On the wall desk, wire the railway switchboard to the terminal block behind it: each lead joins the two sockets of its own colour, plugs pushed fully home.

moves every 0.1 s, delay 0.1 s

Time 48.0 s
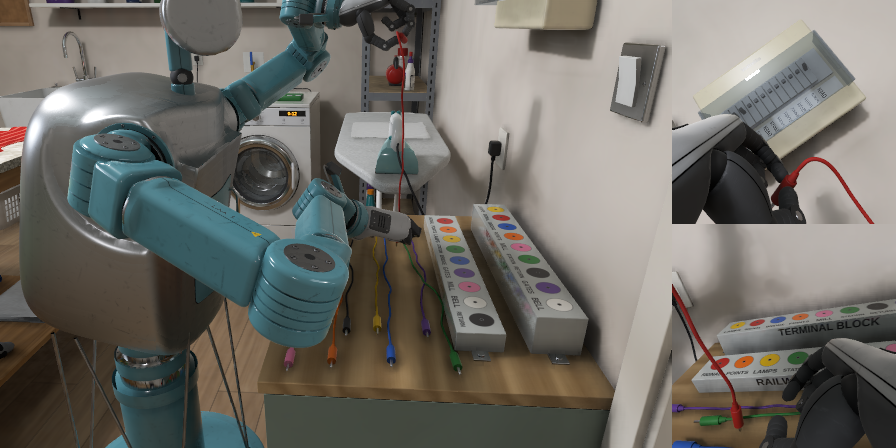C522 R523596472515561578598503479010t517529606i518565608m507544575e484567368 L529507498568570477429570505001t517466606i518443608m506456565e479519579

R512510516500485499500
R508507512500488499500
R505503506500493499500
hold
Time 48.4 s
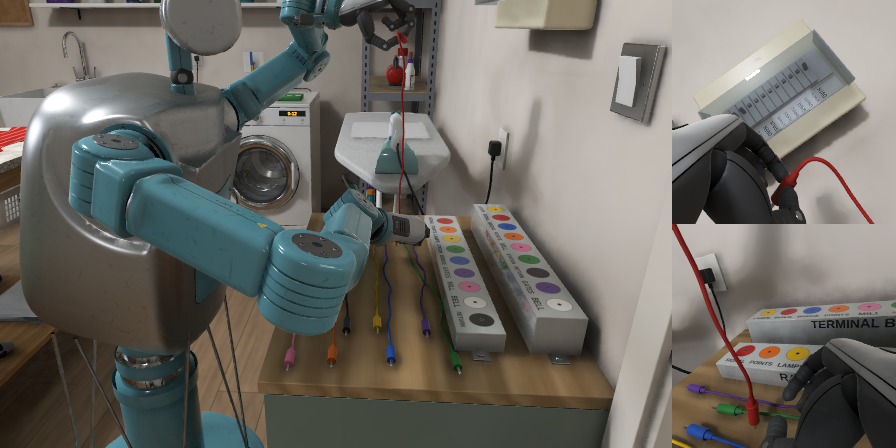C522 R527600479498561579600502501010t517529606i518565608m507544575e486565370 L529507498568570477429570505001t517466606i518443608m506456565e479519579

hold
hold
R499502503
R499503507
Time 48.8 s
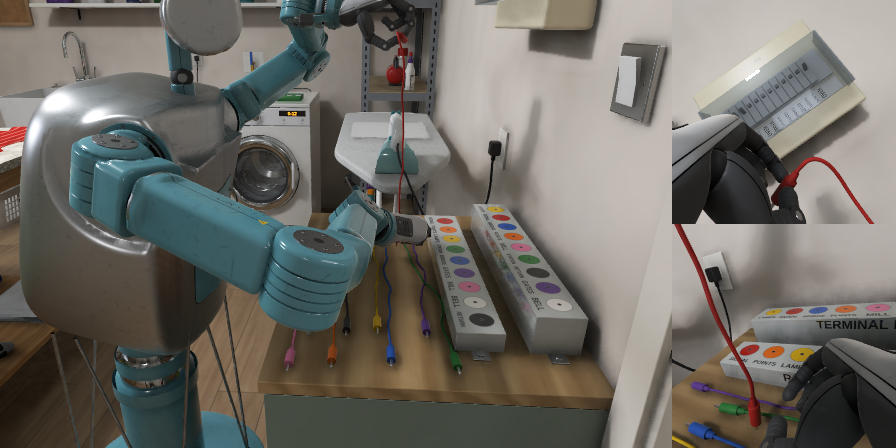C522 R528600480497561579600501503010t517529606i518565608m507544575e487564371 L529507498568570477429570505001t517466606i518443608m506456565e479519579

R499504511
R500504512500500501500
R500504513
R499504512
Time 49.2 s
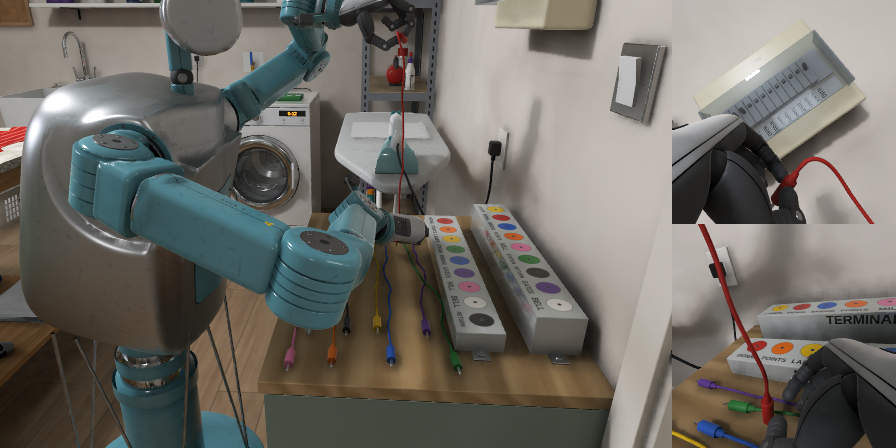C522 R528602484496561579600502503010t517529606i518565608m507544575e488566374 L529507498568570477429570505001t517466606i518443608m506456565e479519579

R499503510
R500503507
R500502503500500501500
hold
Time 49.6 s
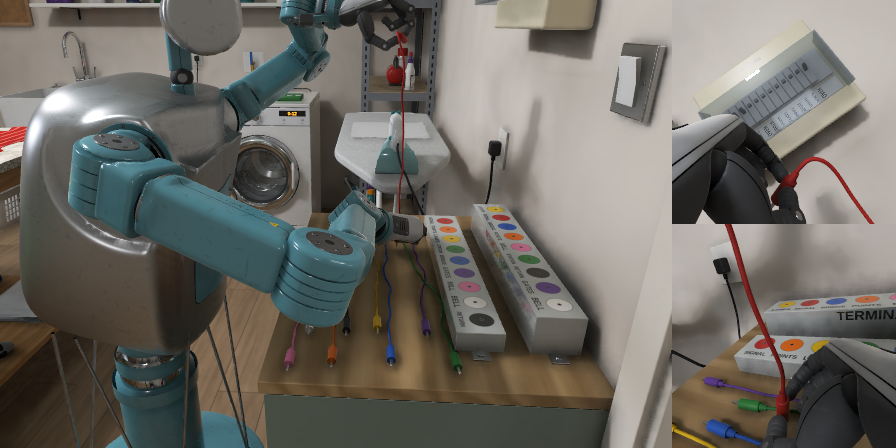C522 R527603488496561579600502503010t517529606i518565608m507544575e489568378 L529507498568570477429570505001t517466606i518443608m506456565e479519579

hold
R500499500t500503500i500497500
R501499500t500505500i500495500
hold
Ri501495500
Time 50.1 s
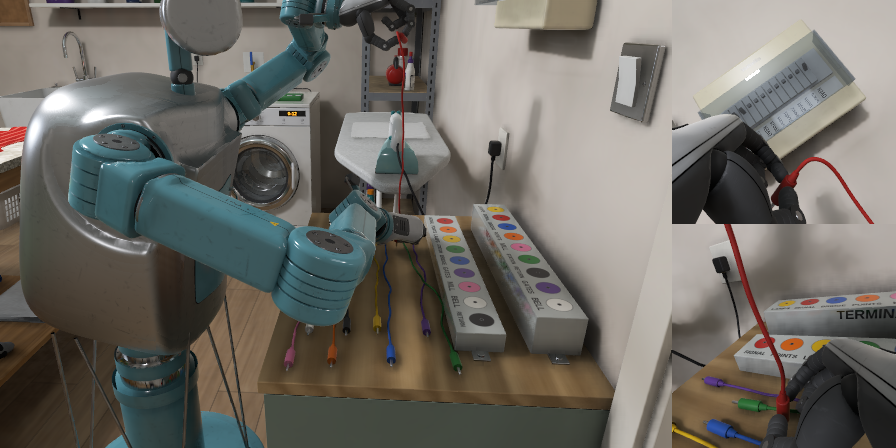C522 R527603488496561579600503503007t517531606i518562608m507544575e489568378 L529507498568570477429570505001t517466606i518443608m506456565e479519579

Ri501495500
Rt500501500i501495500
Rt500499499i500499499m500500499
Rt500502498i500497498m500500497
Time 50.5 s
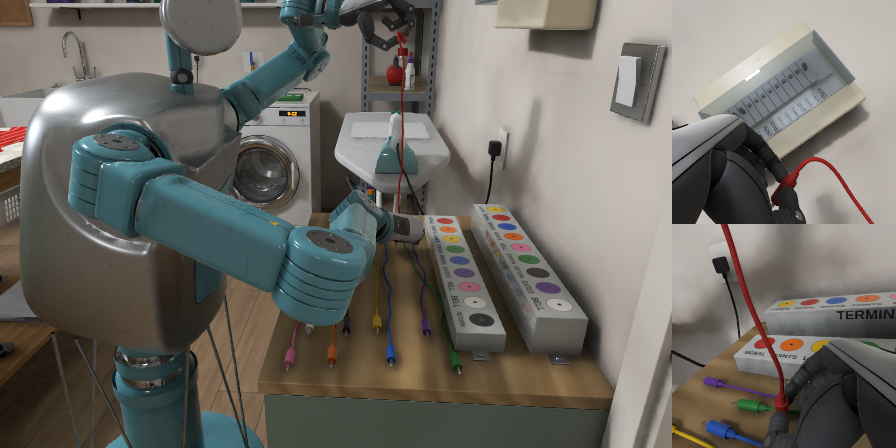C522 R527603488496561579600503503002t517534607i519558609m507544575e489568378 L529507498568570477429570505001t517466606i518443608m506456565e479519579

Rt501505496i501495496
Rt501506497m500500497
Rt501507498i501493497m500500497
Rm500500497
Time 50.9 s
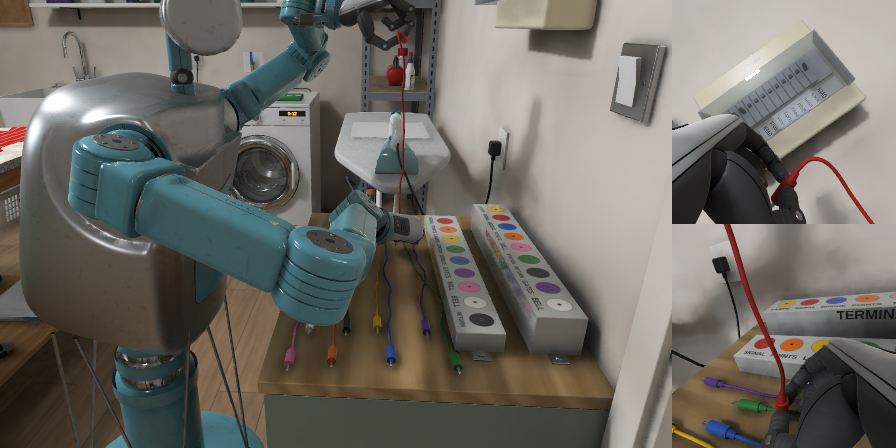C522 R527603488496561579600503503002t518534605i519557608m507544572e489568378 L529507498568570477429570505001t517466606i518443608m506456565e479519579

R500497501m500500497e502495501 L500502500
R500486501499501499500t501507497m500500497e504487501 L500515500
R500472502 L501529502499501501500
R500461503499504500500m500500497 L503540504494503504500
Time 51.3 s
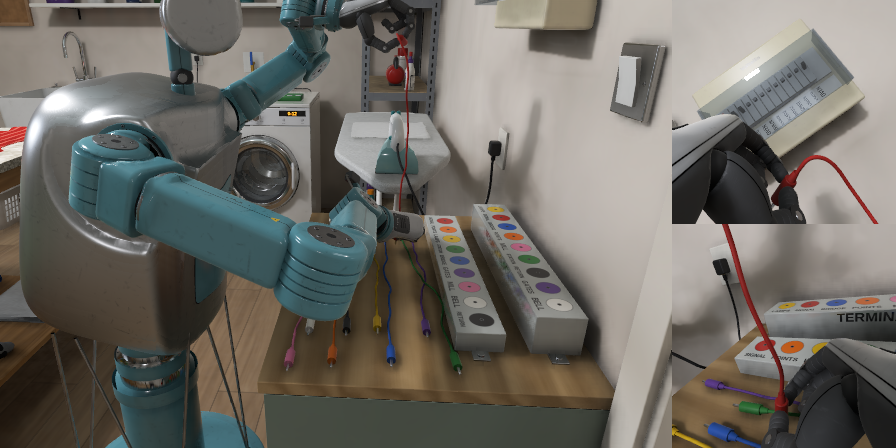C522 R528599488497562578600502502001t518534606i518557608m507544568e491563379 L529511498568570477429570505001t517466606i518443608m506456565e478522580

R502455504497507501500 L504547505489504508500
R506451507496509501500m500500497 L505552506485505511500e482533523
R513450508496510501500 L506556507482507513500e473533524
R527456509495512501500 L509559508480508515500
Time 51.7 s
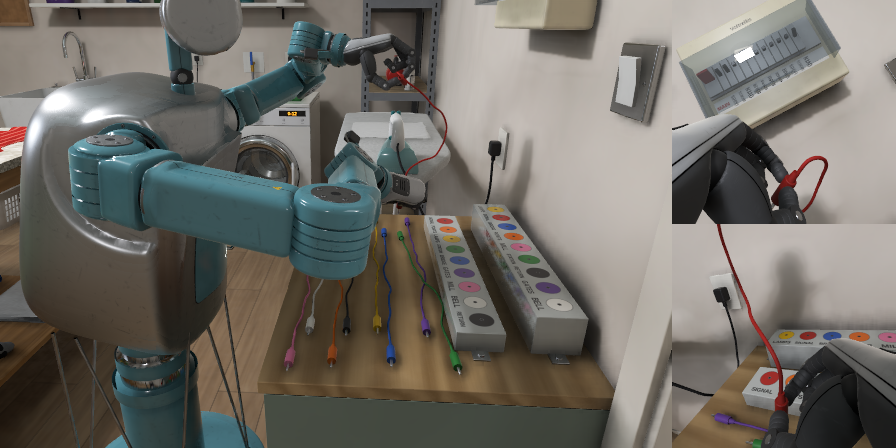C522 R529583490503564576600503493001t518534606i518557608m507544565e494553382 L530529499559572464422563500001t517466606i518443608m506456565e474533587

R542466509495513500500m500501498 L513560509479508516500
R553482507495514500500 L520559510478508517500t499497499i501506497
R557497504495514501500 L525558510477508517500t499496498i501506496m500500499
R557508502495514501500 L529554508477508516500t500495498i502507496
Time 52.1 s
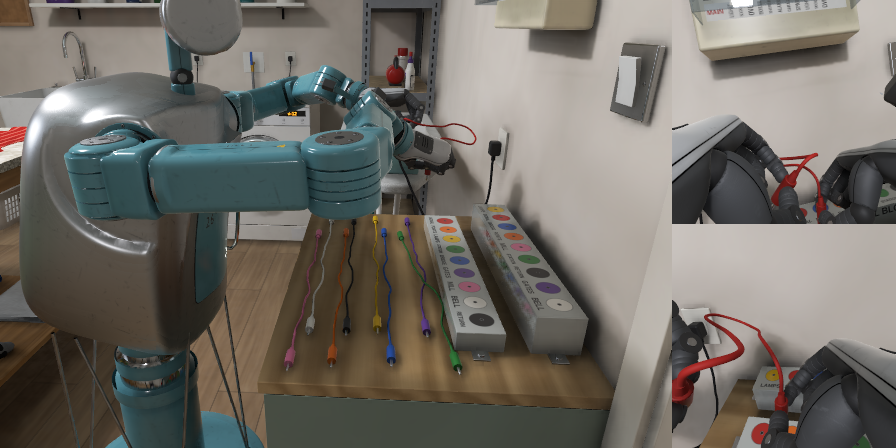C522 R546568493516570570597503475002t518534606i518557608m507545563e497541395 L535555502536568436409541493001t517466606i518443608m506456565e462546595

R553513500495513500500 L530547506480508515500
R536511499496509499500 L523531503486505510500t501494497i502508495m500499499
R519508499498505499500 L513515501492502504500t501493497
R510506499499503499500 L506507499496501502500e506499497
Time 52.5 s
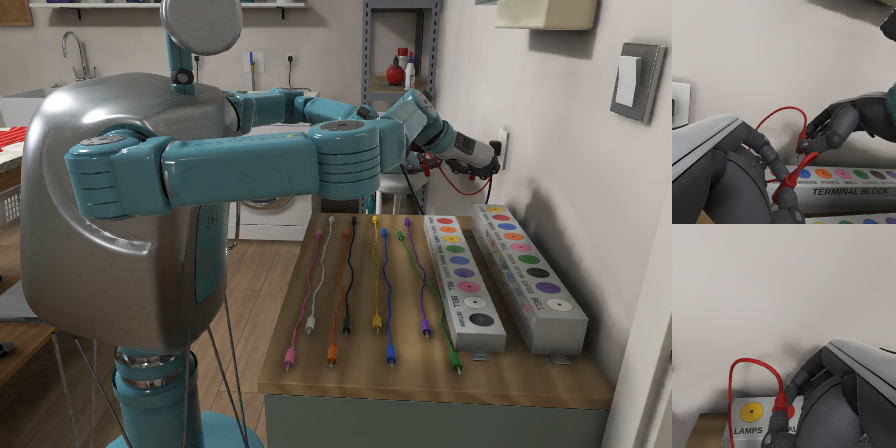C522 R567572493526575561591502458002t518534606i518557608m507545562e498541409 L546574504515553416402519494001t517466606i520444608m506455564e464552594

R508506499 L506507500497501502500t500496498i500506496e505497498
R509506500499502500500 L507507500497501503500t500498499i500504497
R509505500499503500500 L506508500496502503500m500501501
R508504500 L506507500496501502500
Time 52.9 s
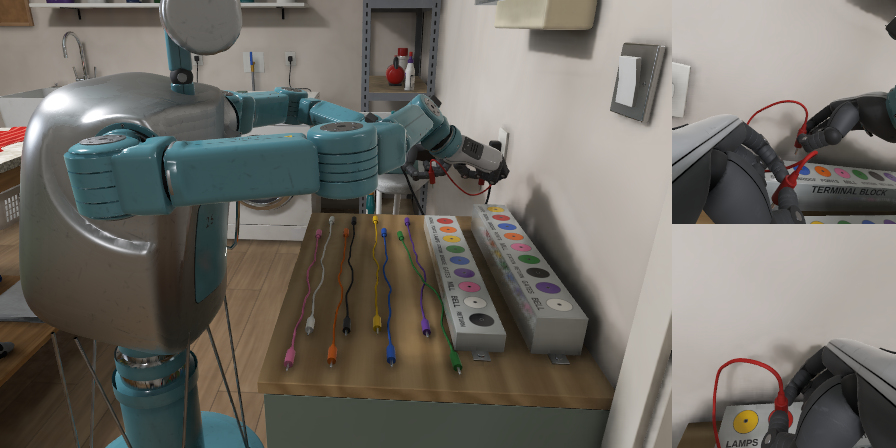C522 R571574492529575559589501455002t518534606i518557608m507545562e497542413 L548577504512548413401515495002t517466606i519444608m506455563e466551593

R508504499500502500500 L506508497496502503500m500501502e511488495
R509505500499503500500e499502504 L506509495496502503500e516474492
R511507499499503500500e498501512 L510510502496501503500t500497499e519466490
R517515500498505500500 L514520505494501505500e523474483
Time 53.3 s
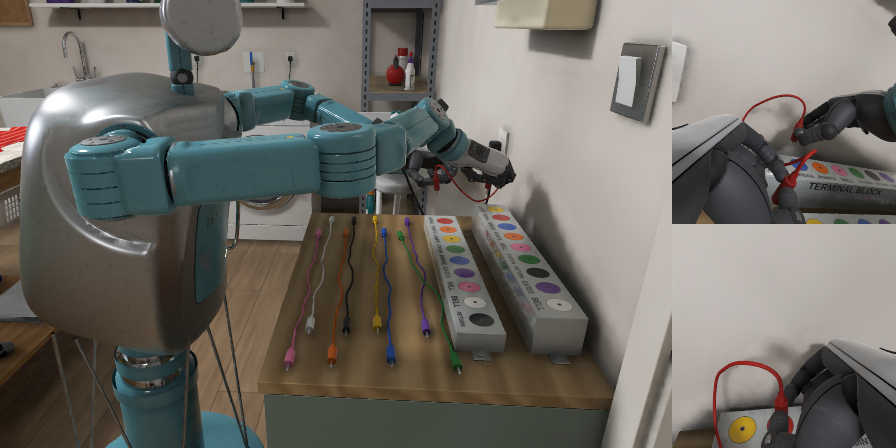C522 R576577492531576557587500451002t518534606i518557608m507545562e497543417 L551581502507542410401510497001t517466606i519443608m506456565e473542589

R520521500498506500500 L515527504492502506500e527491480
R516523500 L511529501494502505500e520508486
R509518499499502500500 L506521500498501503500m500500499e508514495
R503509499 L501510500e501511500
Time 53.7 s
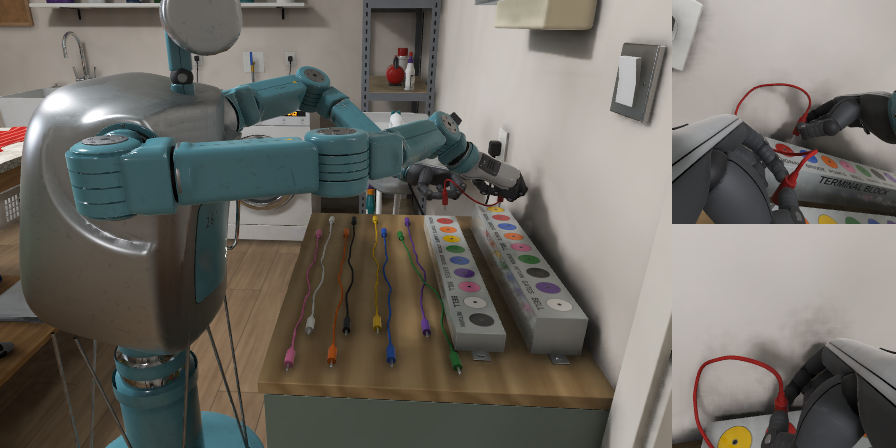C522 R583584492534577554585500447002t518534606i518557608m507545562e495547425 L556590503502535406400503499001t517466606i519443608m506456565e480540584

R500504500 L500504501e499506501
Lm500500501
hold
hold
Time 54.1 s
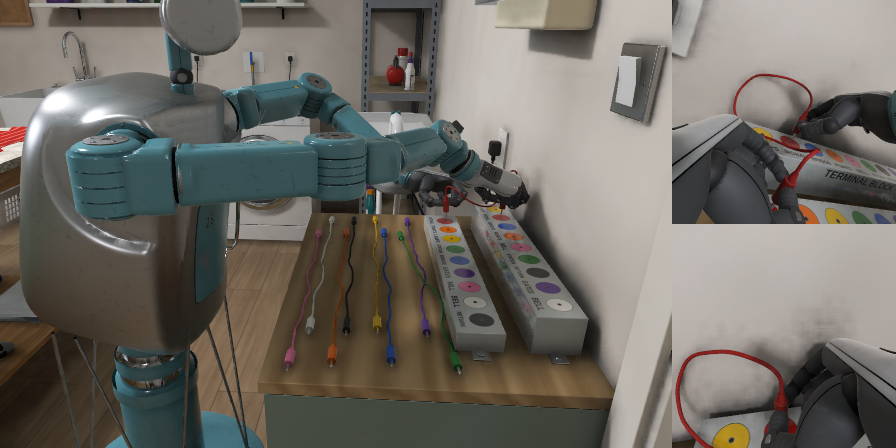C522 R583587492535578553584499446002t518534606i518557608m507545562e495548427 L557593503502535406400502499001t517466606i519443608m506456564e480543584

R500501500 L500502501497500500500
R500503500500499501500 L500505502495500500500
R499504500 L500506501e499510501
R499504500 L500504500e499509501
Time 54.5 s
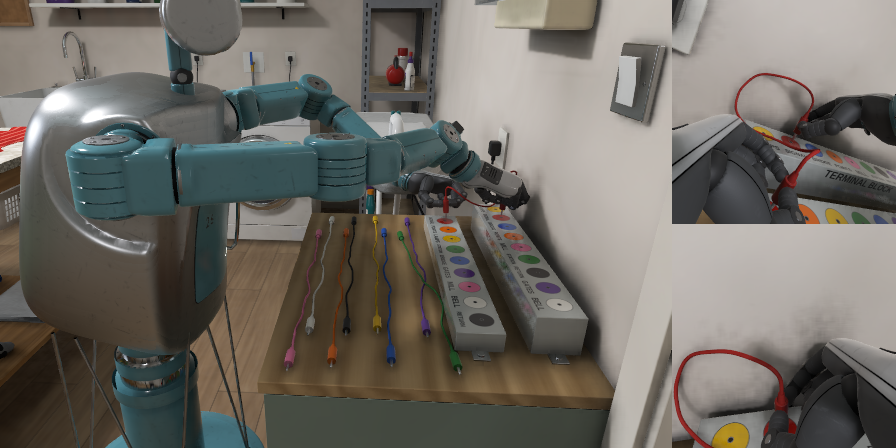C522 R583588492534578553584500446002t518534606i518557608m507545562e495549427 L557594504502531405400502499001t517466606i519443608m506456565e481546584

R500504499 L500504500e500505500
R500504500 L500504500e500503500
R500503500
hold
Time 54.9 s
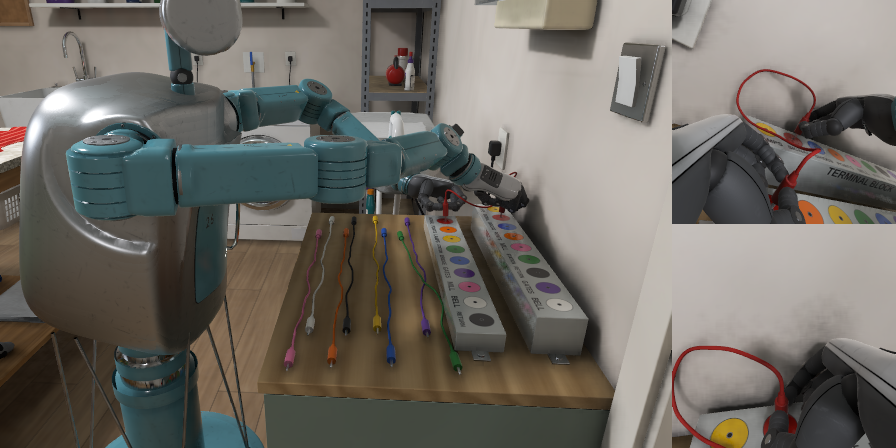C522 R583589492534578553585500447002t518534606i518557608m507545562e495550427 L557595504502531405400502499001t517466606i519444608m506456565e480548584

Rt500506497i502492496 L500501500
hold
hold
R500502500
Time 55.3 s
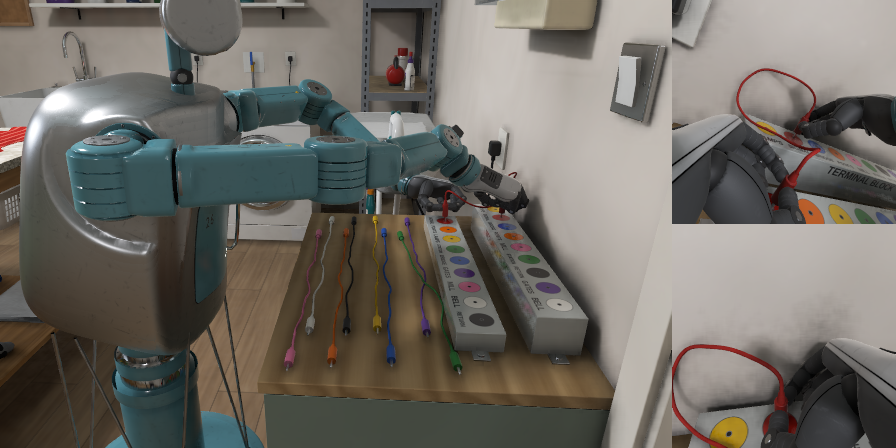C522 R583589492533578553585500447002t518534606i519557608m507545562e495550427 L557595504502531405400502499001t517466606i519444608m506456565e480548584

R500503500
hold
hold
hold
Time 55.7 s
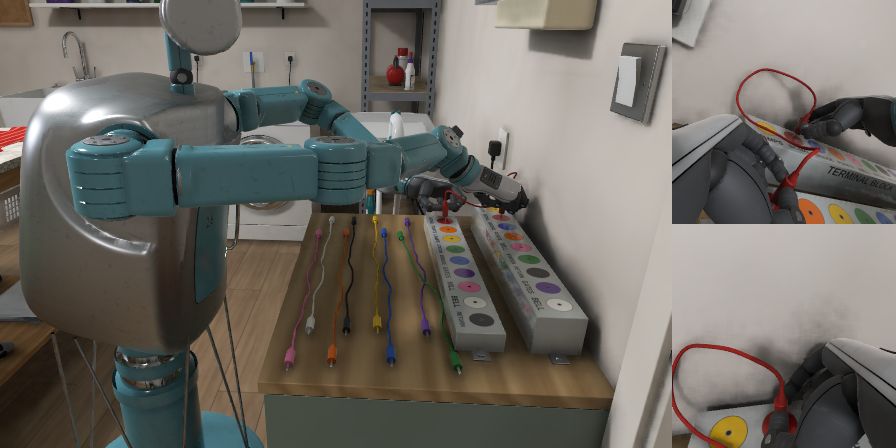C522 R583589491534578553585500447002t518534606i520557608m507545562e495550427 L557595504502531405400502499001t517466606i519444608m506456565e480548584

Rt501509496i501491494m500500501 Lt501496498i501505497
Rt501517491i502484489m500500502 L500502500t501492496i501508495
Rt503524485i504478483 Lt502488494i502512493m500500499
R500503501m500500501 L500503500
R500505501t503525484i505477482m500500499 L500504500t502486493i503514492m500499498
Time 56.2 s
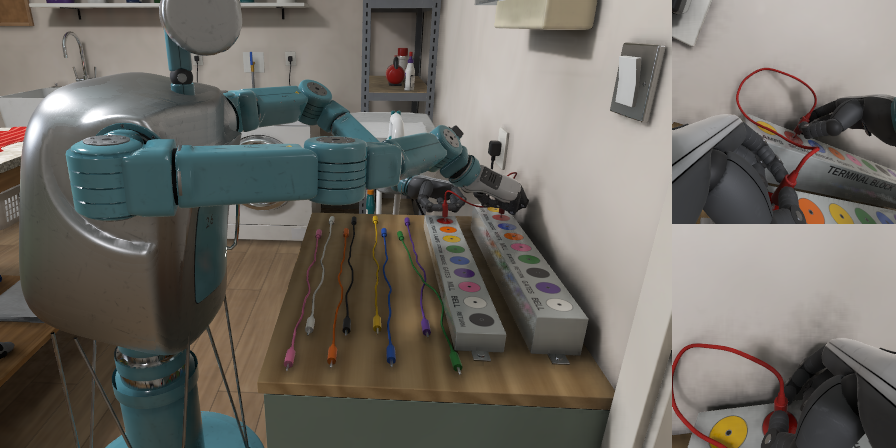C522 R583589491534578553585500447002t518534606i519557608m507545564e495550427 L557596504502530405400503499001t517466606i519444608m506456565e480548584

R500506500 L500505500t502483491i504516490
R500507500 L500506500t502481489i504518488
R500508501 L500507500t503479487i505520485
R501507502 L500508501t503477485i505522483
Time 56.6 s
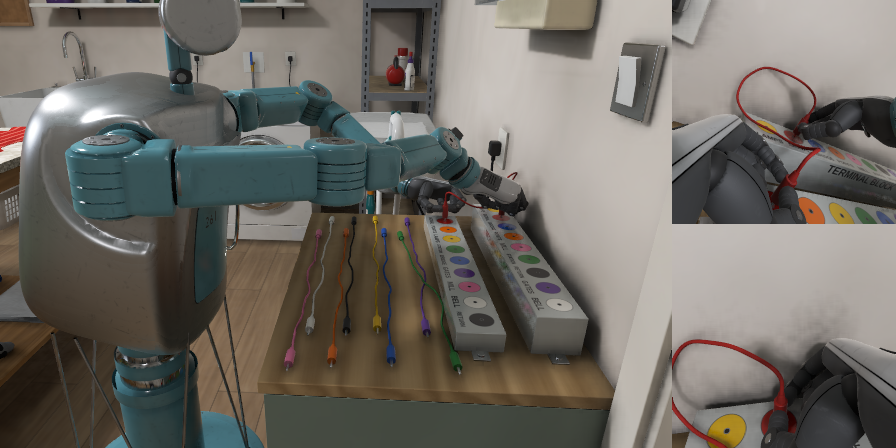C522 R583591491534578553584500447001t518534607i518556608m507545563e495550426 L557596503502530405400503499001t517465606i518444608m506455563e481548584

R501506502 L500507501t503476484i505523482
R501507502 Lt503479487i505520485m500500499
Lt502481488i504519486
hold
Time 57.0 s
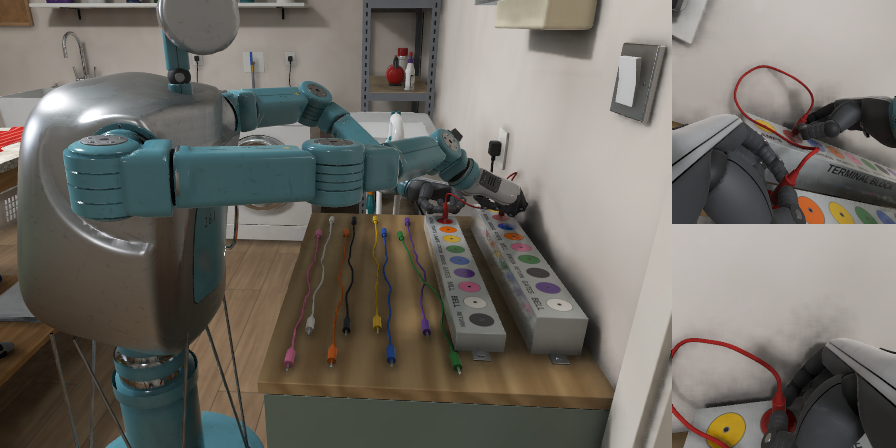C522 R583591491534577553585500447001t518535607i519556608m507545563e495551427 L557596503502530405400504499000t517465606i519444608m506455563e481549583

Lt501485492i503515490m500500499
Lt501486492
L500508504t502483490i504517488
L500509505t501487493i502514491
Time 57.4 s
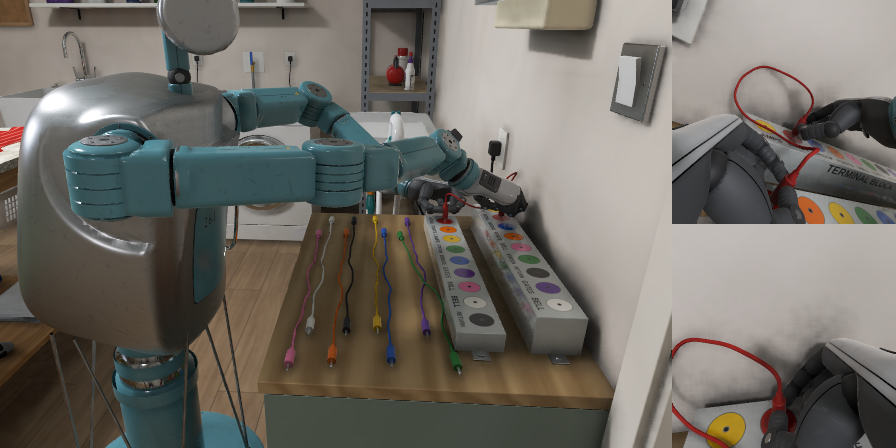C522 R583591491534577553585500447001t518535607i519556608m507545563e495551427 L557596503502530405400504499000t517465606i519444608m506455562e481549583

R501508502 L500510505i503514491
R502509502 L500511505t502484491i503516489
R502510503 L500513505t502482489i503518487m500500501
R502511503t502525482i505478483 L500515505i504517487
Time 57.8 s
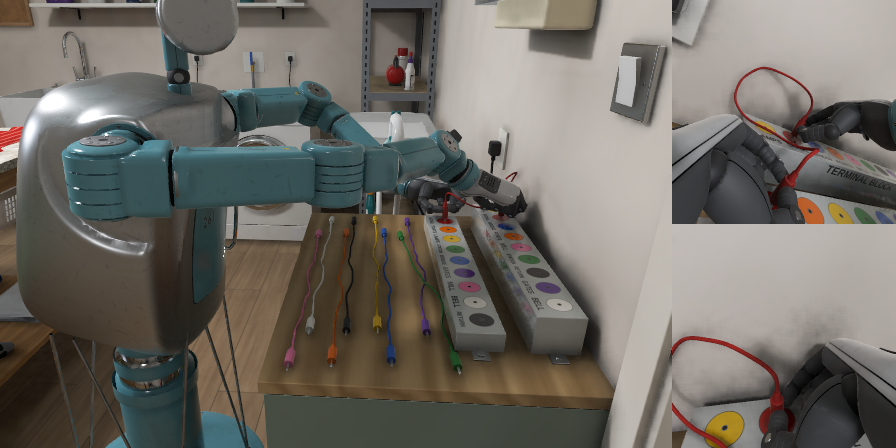C522 R582591491534577553585500447001t518535607i519556608m507545563e495551427 L556596503502530405400504499001t517465606i519444608m506455562e481549583

R502512503 L500517505i504518487
R504504503 L504504503500500501500t503481488i504519486
hold
R504504503500500500500
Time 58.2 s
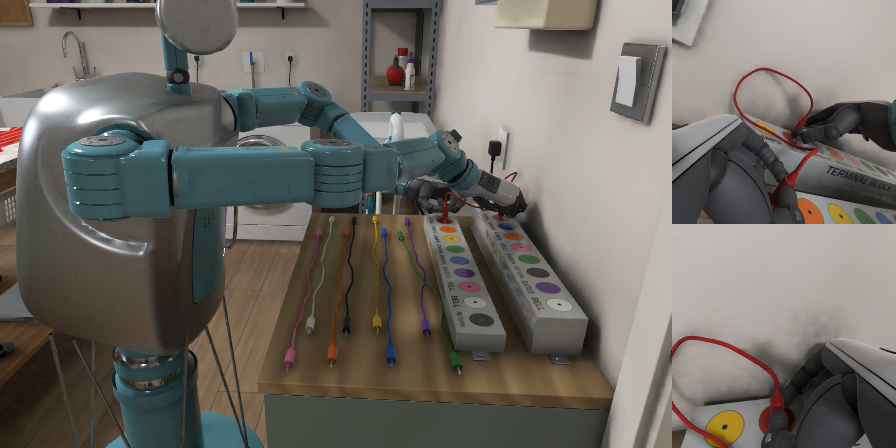C522 R583591491534578553585500447001t518535607i519556608m507545563e495551427 L557596503502530404400505499000t517465606i519444608m506455563e481549583

hold
hold
Lt502479486i505520484
Lt502478485i505521483
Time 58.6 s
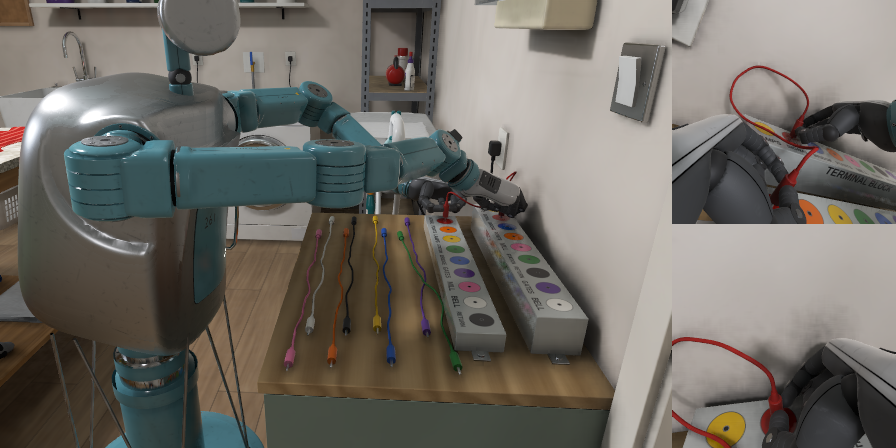C522 R583591491534577553585500447001t518535607i519556608m507545563e495551426 L557596503502530404400504499000t518465606i519444608m506455563e481549583

Lt502477485i505522482
hold
hold
hold
hold
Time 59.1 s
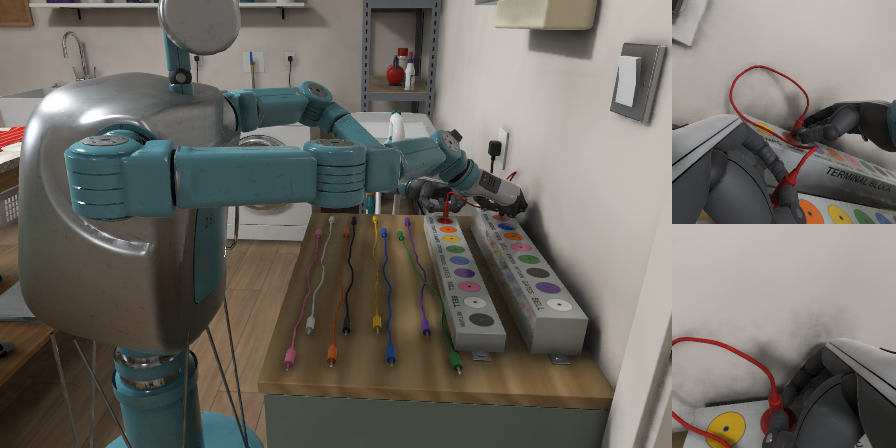C522 R583591491534577553585500447001t518535607i519556608m507545563e495551426 L557596503502530404400504499000t518465606i519444608m506455563e481549583

L501505503501496501500t502479486i505521483
L501504504501491503500t501482489i504518486
L501504503501490502500t500484490i503516488e486517509
L500504503500491501500t500485491i503515489e487518507
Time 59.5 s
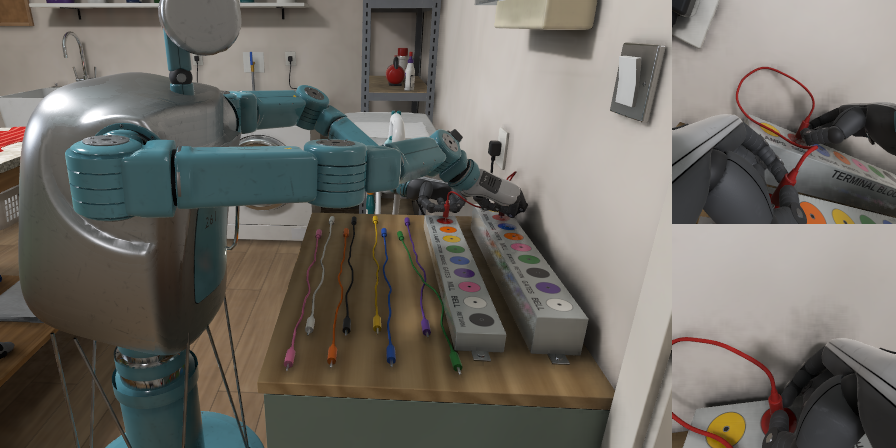C522 R583591491534577553585500447001t518535607i519556608m507545563e495551426 L557596504509530405400502491000t519465606i519444608m506455563e479551585

L499502502500492500500t500487492i503514490
L499503502500491500500t499488493i502513491e494508503
L500503500500488501500
L500504500500484501500t500488494i502512492
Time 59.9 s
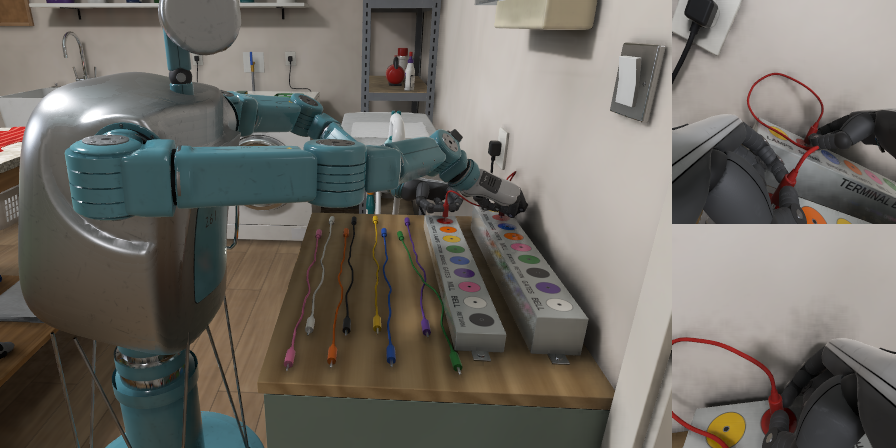C522 R583591491534577553585500447001t518535607i519556608m507545563e495551426 L557596504521530407402502478001t518465606i519444608m506455563e475557587

L500504501501484501500t500489494
L500504502501486501500
Ri505478484 L501504502501491501500
L501505501
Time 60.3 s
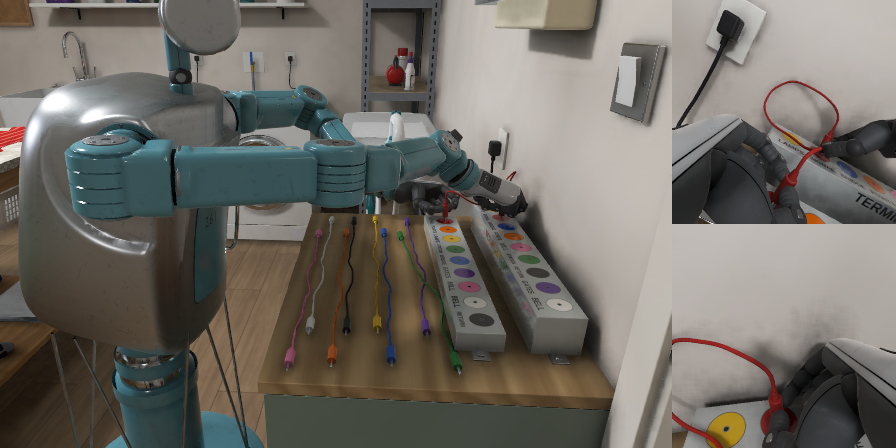C522 R583591491534577553585500447001t518535607i519556608m507545563e495551426 L557596504541531414409502458001t518466606i520445608m506455563e478552586

L501506501500499500500i500511493
L501507501
L502507501
L503507501i495509494
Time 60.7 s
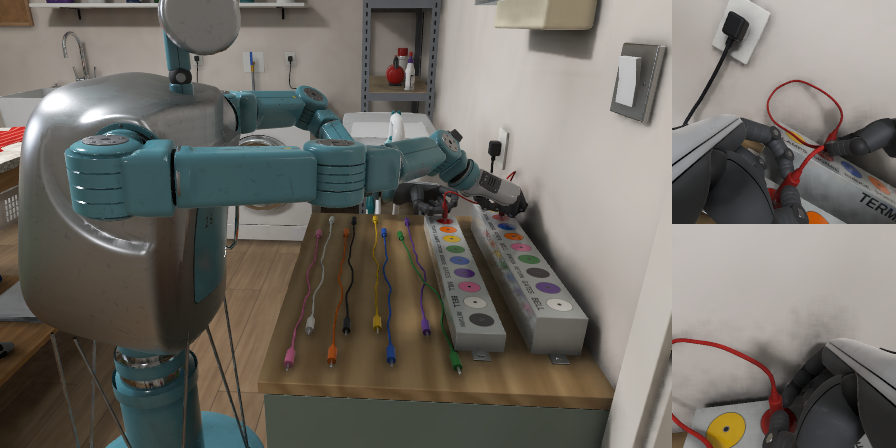C522 R583591491534577553584500446000t517535607i519556608m507545563e495551426 L557597504542531415410502457001t520466606i526446608m506455563e478552586

L503507501
L502507501
L501507500
L500508500
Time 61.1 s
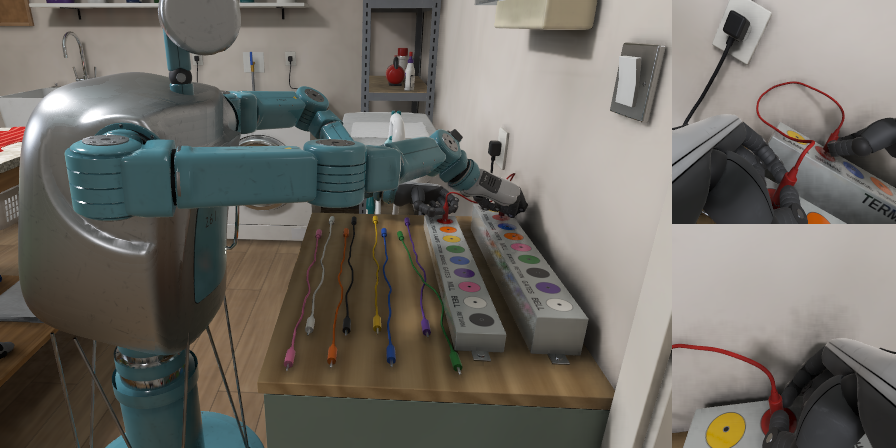C522 R583591491534577553584500447000t517535607i519556608m507545563e495551426 L558598504542531415410503456001t519466606i519444608m506455563e478553585

hold
hold
hold
hold
Le505493497
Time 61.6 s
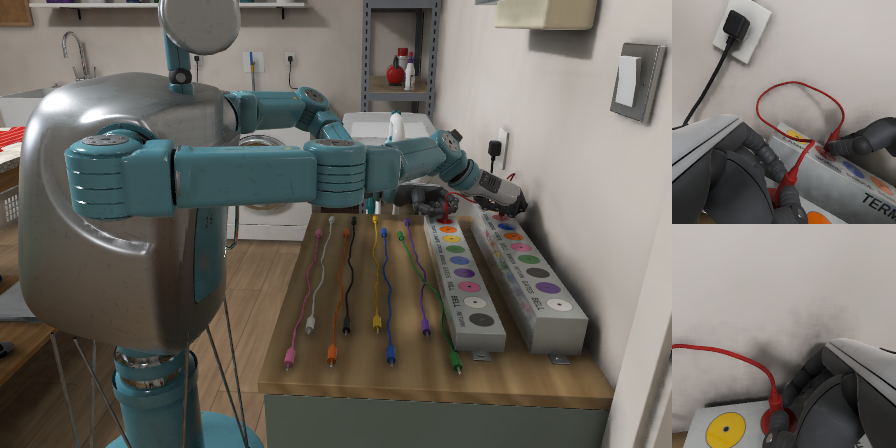C522 R583591491534577553585500447000t517535607i519556608m507545563e495551426 L558598504542531415410503456001t519466606i519444608m506455563e478553585

Le509487494
Li502512493e510487492
Le510486492
Rt503521486i504482488 Lt498491496i501509494e511486490
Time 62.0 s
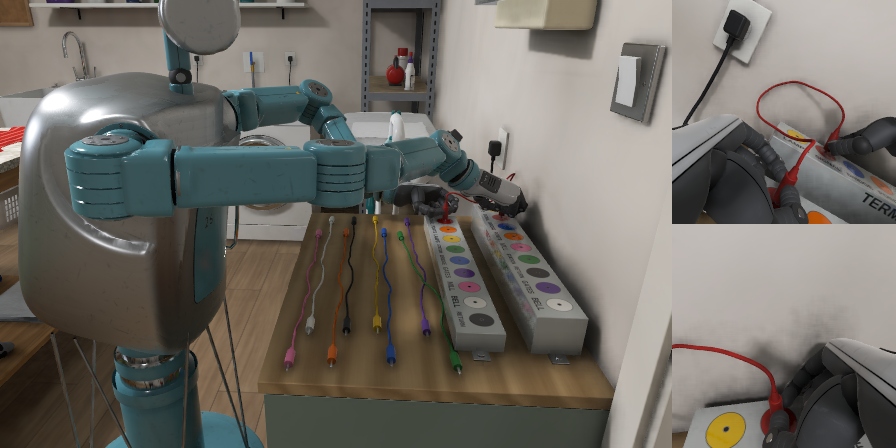C522 R583591491534577553584500446000t517535607i519556608m507545563e495551426 L558598504542531415410502456001t520466606i520444608m506455563e481548583

Rt501509495i501492496 L502505501t499497499i499504498
Rt500499500i500501500 L502504502t500501500i498499500
Li500499500
R502503501t500498500i500502500 L501503500500501501500t499502500i499498500
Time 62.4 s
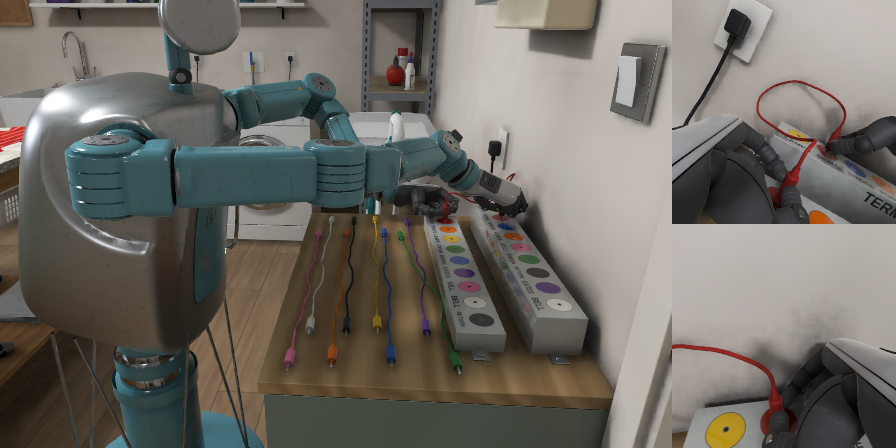C522 R583591491534577553585500447001t517534607i519556608m507545563e495551426 L558599505542531415410502456002t520467606i519444608m506455563e483544581

Rt500497500i500503500 L502499499501506502500t499503500i499497500
R501498501499501501500t500494501i499506500m500500501 L502497500504511503500t499504500i499495500
R502495502498501501500t500495500m500499505 L501497500506515504500t500504500i500496500
R502492503498501501500m500498507 L500497500507517503500i500497500m500500501
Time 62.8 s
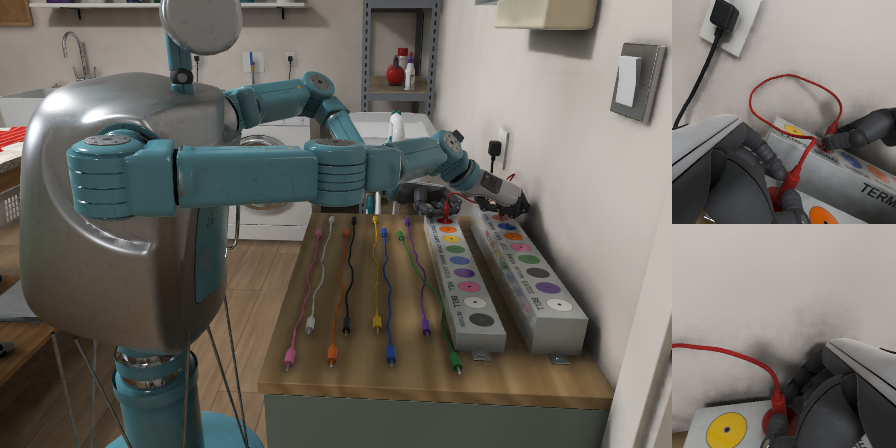C522 R584591492534578552584500446008t517530607i518561608m507545563e494551428 L558598505531536412406500467008t519470606i518440608m506455563e482543582

R502492503t500501499m500498508 L501497499507516502500t500499500i500498500m500501505
R502493503499501501500t500503500m499500506 L500498498506513502500t499498500m500502507
R502494502499501501500m499501504 L500498498505511501500m500502508
R501496501m500500502 L501499501506509501500m500500506e489533507
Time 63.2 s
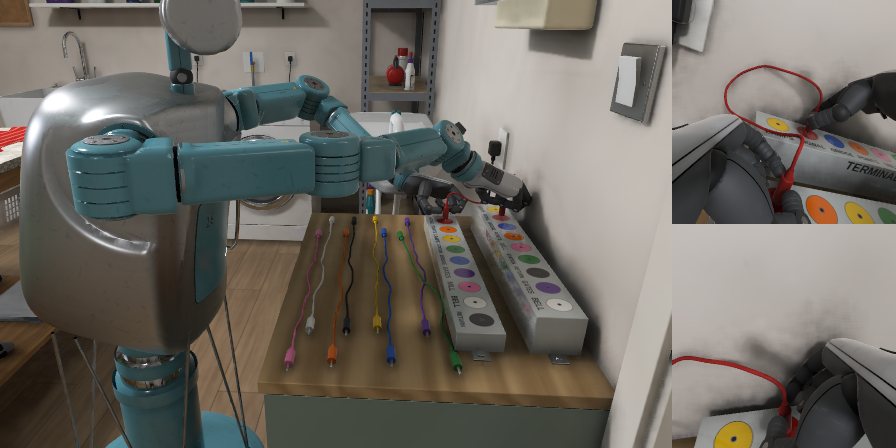C522 R584588493533580550583500445008t517530607i518563608m506543572e492549434 L557597503509546411400500490008t519470606i518437608m506457569e478548586

R501499500m500500502 L502500504508507501500t499499500m500500505e491529504
L501497502509507500500e497517500
L501496501510507499500
L501496499513506500500
